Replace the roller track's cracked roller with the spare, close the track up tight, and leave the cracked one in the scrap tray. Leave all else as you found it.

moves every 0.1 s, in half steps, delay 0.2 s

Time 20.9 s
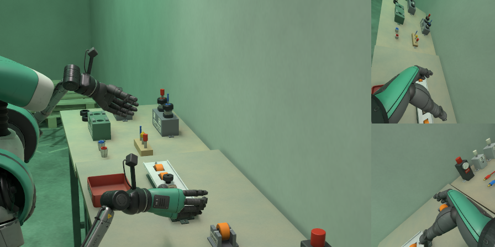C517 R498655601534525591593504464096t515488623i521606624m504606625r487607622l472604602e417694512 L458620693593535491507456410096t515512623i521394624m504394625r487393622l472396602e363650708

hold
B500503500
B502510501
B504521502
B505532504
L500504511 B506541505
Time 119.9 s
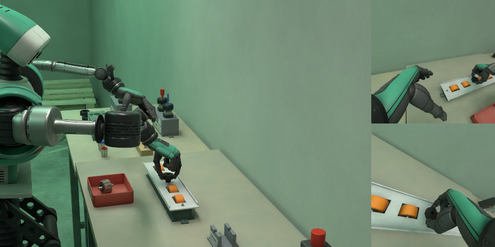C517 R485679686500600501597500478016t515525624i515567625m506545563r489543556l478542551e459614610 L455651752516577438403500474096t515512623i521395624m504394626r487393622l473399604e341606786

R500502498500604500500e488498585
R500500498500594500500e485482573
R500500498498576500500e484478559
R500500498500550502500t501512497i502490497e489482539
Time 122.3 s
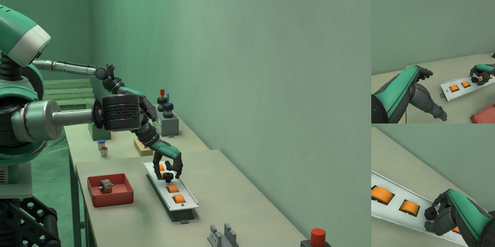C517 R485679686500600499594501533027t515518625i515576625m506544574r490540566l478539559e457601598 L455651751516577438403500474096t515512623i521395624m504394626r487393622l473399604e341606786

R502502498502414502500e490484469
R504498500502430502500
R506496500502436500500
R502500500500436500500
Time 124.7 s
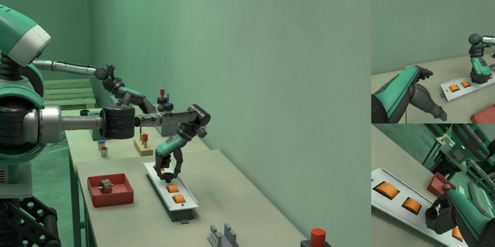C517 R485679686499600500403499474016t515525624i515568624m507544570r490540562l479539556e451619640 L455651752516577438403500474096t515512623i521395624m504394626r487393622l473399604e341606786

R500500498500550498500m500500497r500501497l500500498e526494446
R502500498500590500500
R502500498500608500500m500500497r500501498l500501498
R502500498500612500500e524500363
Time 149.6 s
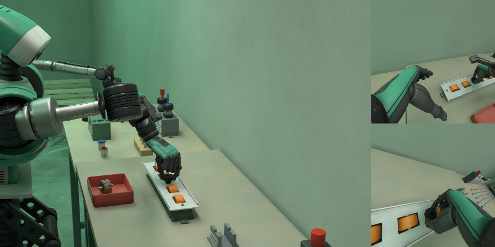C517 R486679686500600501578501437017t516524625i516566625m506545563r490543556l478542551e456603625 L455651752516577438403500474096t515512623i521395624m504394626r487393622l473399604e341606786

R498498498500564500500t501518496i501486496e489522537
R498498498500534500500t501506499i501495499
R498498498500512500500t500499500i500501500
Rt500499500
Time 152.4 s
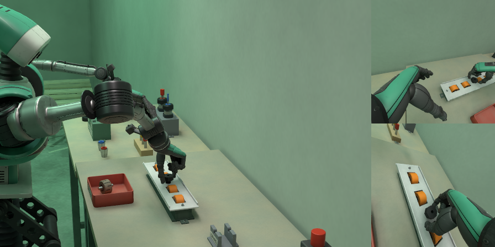C517 R485680686499600499550501587027t515518625i515576625m506544574r490540566l478539559e454592593 L455651752516577438403500474096t515512623i521395624m504394626r487393622l473399604e341606786

R500500500500440500500e508592468
R500500498500438500500e506596478
R500500500500430500500e504592500
R500500500500414500500
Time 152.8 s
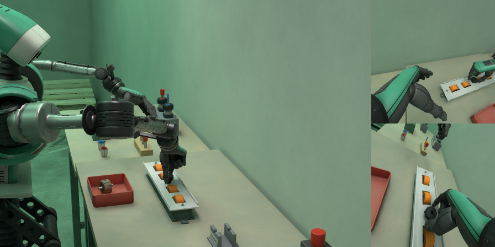C517 R486680686500600499510501599027t515518625i515576625m506544574r490540566l478539559e456607588 L455651751516577438403500474096t515512623i521395624m504394626r487393622l473399604e341606786

R500500500502398500500
R500500502502390500500
R498500502500386500500
R498500502500386500500
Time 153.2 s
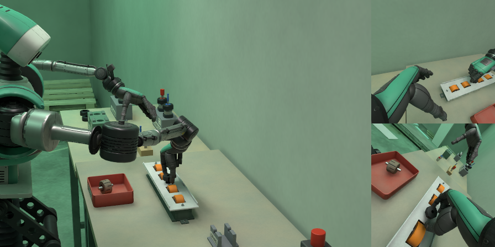C517 R486680686500600500444500583027t515518625i515576625m506544574r490540566l478539559e458620599 L455651751516577438403500474096t515512623i521395624m504394626r487393622l473399604e341606786

R498500502500386500500e488490638
R500498500498386498500
R502494500498394496500t500504500i500497500
R500496500498414498500t500510500i500491500
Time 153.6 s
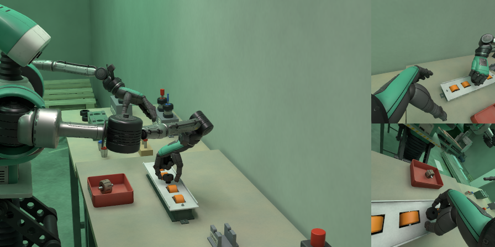C517 R486680686499600501401499515027t515518625i515576625m506544574r490540566l478539559e456620627 L455651751516577438403500474096t515512623i521395624m504394626r487393622l473399604e341606786

R500498500496440498500t500502500i500499500
R502498498496468496500t501507499i501493499m500500499r500501499l500500499
Rt501514496i502488497m500500497r500500497l501500497
Rt502521494i503481495r500500497
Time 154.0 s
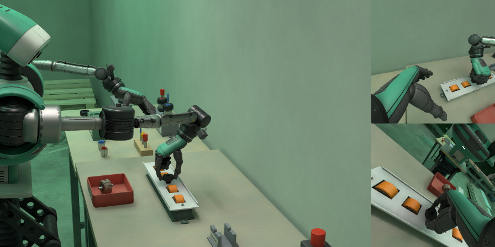C517 R485680686499600501405499469020t515522625i515571625m506544574r490540566l478539559e450620642 L455651752516577438403500474096t515512623i521395624m504394626r487393622l473399604e341606786

Ri502483495m500500497r500500497l501501497
R502498498498512498500t503527491i503476491m500500497r500500497l501501498
R502498498500550498500t503534487i504468487m500500497r500500497l500500498e526496450
R502498498500586498500t504534487m500500497r500500497l500500498
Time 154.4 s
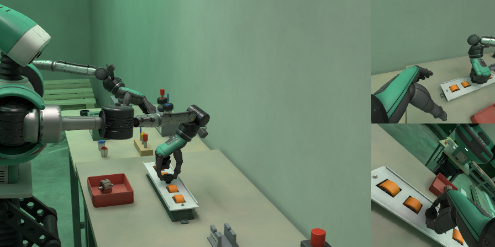C517 R486680686500600500404500471015t515526624i516568625m507544570r490540562l479540556e450620641 L455651752516577438403500474096t515512623i521395624m504394626r487393622l473399604e341606786

R502498498500602500500i504467486m500500497l500500498e537500378
R502500498500606500500t507534486m500500497r500501497l500501498
R502498498502606500500t509534487m500500497l500501498e517498369
R502498498502606498500
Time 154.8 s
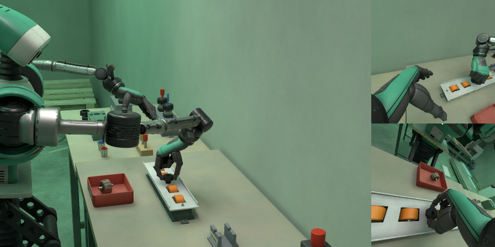C517 R485680686500600499407501538014t512527624i518568625m507544566r490540559l479540553e457620619 L455651751516577438403500474096t515512623i521395624m504394626r487393622l473399604e341606786

R504500498500606498500m500501498r500501499l500501499
R504500498502606500500t507532487i503469487l500501499e491480399
R504500496502604500500
R502500496502598498500t504531488i503470488r499501499e488444437
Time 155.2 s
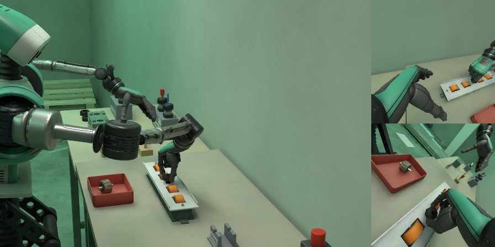C517 R485680686500600499459501591015t516526624i517568625m507545563r490541557l478541551e457618596 L455651752516577438403500474096t515512623i521395624m504394626r487393622l473399604e341606786

R502498496500584498500t502529489i504471489
R502500496500570500500
R502498498500564498500t505533487i501466486r500501500e496438504
R504500496500564498500t502531488i506469488
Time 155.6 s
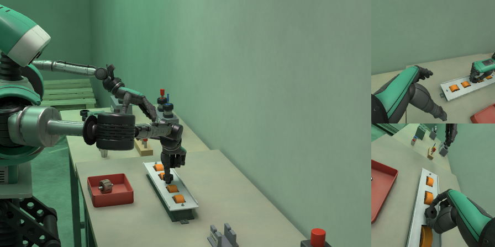C517 R485680686499600500520501598015t518527624i514568625m507545563r490542556l478542551e456607587 L455651752516577438403500474096t515512623i521395624m504394626r487393622l473399604e341606786

R502500496500566500500t500530489i505471489e499460518
R502500496498566500500t499528490i505472490
R502500496498576498500t499527490i505473490
R502500496500590498500t499526491e509504539
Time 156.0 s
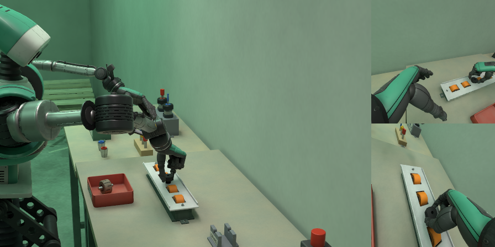C517 R485680686499600500562501578015t519527624i515568625m507545563r490543556l478542551e455598590 L455651752516577438403500474096t515512623i521395624m504394626r487393622l473399604e341606786

R504498498500600498500i504474491
R504498498498604500500i504472490
R502498498498606500500t499528490e508508583
R502498498498606500500
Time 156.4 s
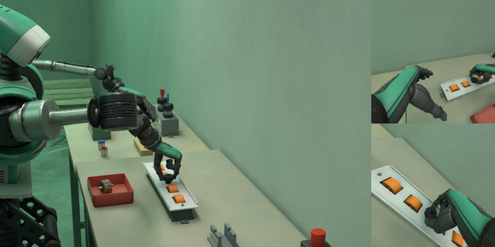C517 R485680686499600501598500520016t518525625i517567625m507545563r490543556l478542551e458601601 L455651752516577438403500474096t515512623i521395624m504394626r487393622l473399604e341606786

R502498498498606500500
R500500498500604500500t506531489e494524582
R500498496500592500500t510531489i499475490
R498498496498572500500
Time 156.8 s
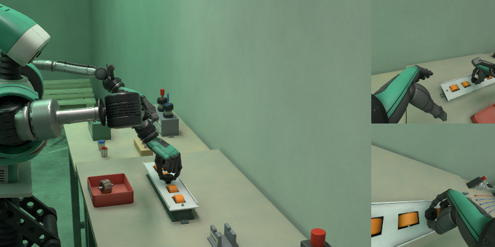C517 R486680686500600501585500447015t509525624i521565625m507545563r490543556l478542551e458605619 L455651752516577438403500474096t515512623i521395624m504394626r487393622l473399604e341606786

R498498496498544502500t515530490
R496498494500520502500i502477491
Rt517529491i502479492
Rt517528491i501481493
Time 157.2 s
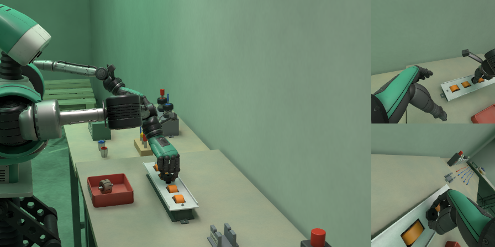C517 R486680687501600500562500421016t507524624i517565625m507545563r490543556l478542551e456608626 L456651752516577438403499474096t515512623i521395624m504394626r487393622l473399604e341606786

R496498496t517527492
Rt517526492i500482494
Rt514525492
Rt508512498i500492498
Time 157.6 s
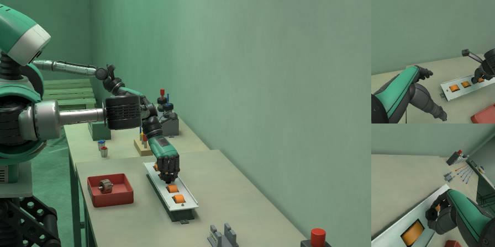C517 R486680686501600501562500421016t509524624i517566625m507545563r490543556l478542551e456608626 L456651752516577438403499474096t515512623i521395624m504394626r487393622l473399604e341606786

R496496496t499500500i501500500
R496494496t500499500i500501500
Rt500499500i500502500
Rt500499500i500502500
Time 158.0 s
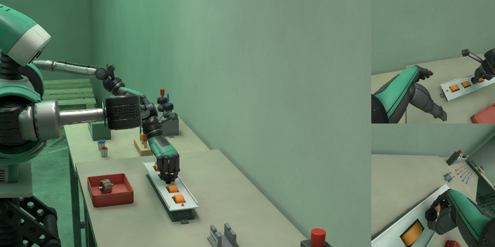C517 R486679686501600500561500421020t508522624i517567625m507545563r490543556l478542551e456608626 L455651752516577438403500474096t515512623i521395624m504394626r487393622l473399604e341606786

Rt500498500i500503500
Rt503492499i499509500m500499504r500498504l500499501
Rt505488500i499515501m500500506r500499503l501498505
R500494500t505485500i499518500m500500506r500497504l500499504
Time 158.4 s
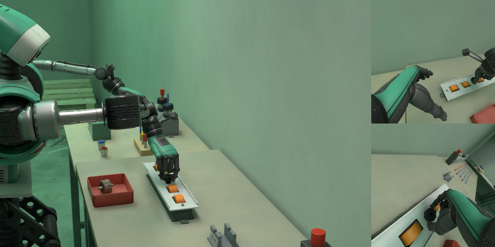C517 R486679686500600500561500421025t509519624i517572625m507544564r490542557l478542551e456608626 L455651751516577438403500474096t515512623i521395624m504394626r487393622l473399604e341606786

R500486500i499512500m500500506r500499505l501498504
R498472494500498500500t502495500m500499505l501498503
R497460488502496498500r500501503l501499503
R498456470508492495500r500500502
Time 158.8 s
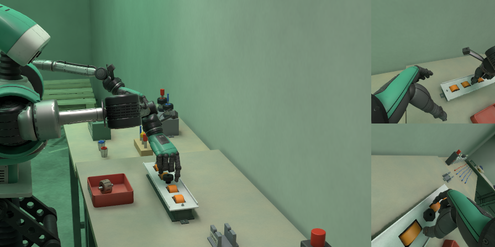C517 R486676685500600500561500421047t514504624i515589626m507544572r490540563l479539557e457606625 L455651751516577438403500474096t515512623i521395624m504394626r487393622l473399604e341606786

R497460450513486493500m500500501r500500502e508464416
R495466431517480491500l500500501e503466394
R493470421519476489500r500500501l500500501e493470373
R494472417519474487500
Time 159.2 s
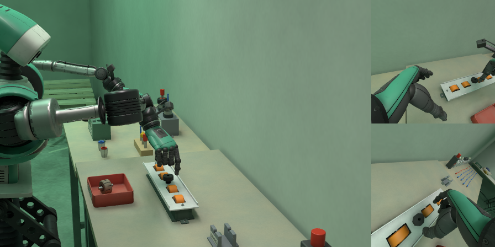C517 R485668676505599509569503428047t515504624i515589626m507543574r490540565l479539559e458600609 L455651752516577438403500474096t515512623i521395624m504394626r487393622l473399604e341606786

R492472419519474487500
R490478417519474489500
R494474417521476487500
R494474417521476487500
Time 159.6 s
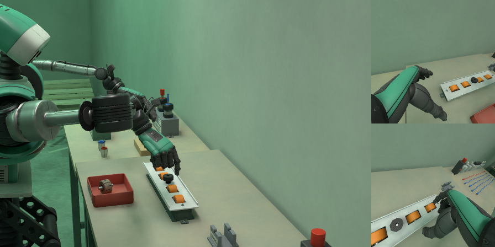C517 R484662660511596525582505443047t515504624i515589626m507543574r490540566l479539559e451598579 L455651751516577438403500474096t515512623i521395624m504394626r487393622l473399604e341606786

R494474417521474489500
R494474417519474489500
R494476415521476487500
R494476419521476487500
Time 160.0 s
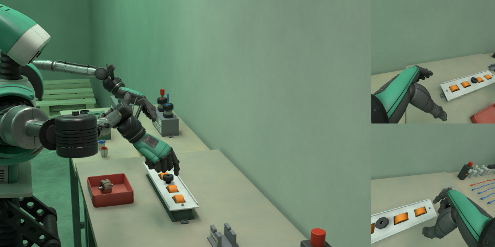C517 R482656643513590542592505461047t515504624i515589626m507543574r490540566l479539559e431604551 L455651751516577438403500474096t515512623i521395624m504394626r487393622l473399604e341606786

R495478425519478489500
R496482440515482491500e388546466
R499488458511488493500
R500492478506494496500
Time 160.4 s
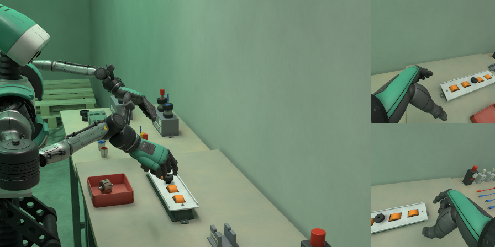C517 R481651628512582555597501476047t515504624i515589626m507543574r490540566l479539559e403615537 L455651751516577438403500474096t515512623i521395624m504394626r487393622l473399604e341606786

R501496490
hold
hold
hold
